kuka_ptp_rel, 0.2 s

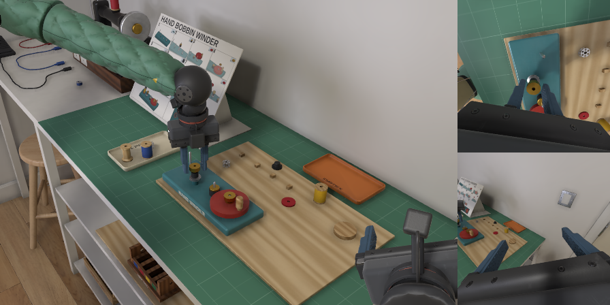R joints 13 56 20 138 -114 60 -10, 626 -396 300, 89 42 -17, 45 -79 43, 110. L joints 118 41 -120 112 -74 72 125, 715 161 82, 0 0 -100, 88 -47 0, 33. Torso joints 500. Camera 129 -547 716, 59 60 -54, 71 -70 1

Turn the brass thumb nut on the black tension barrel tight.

L: PTP_REL {A1 1.04, A2 -0.45, A3 -1.42, A4 0.05, A5 0.73, A6 -0.92, A7 20.37}
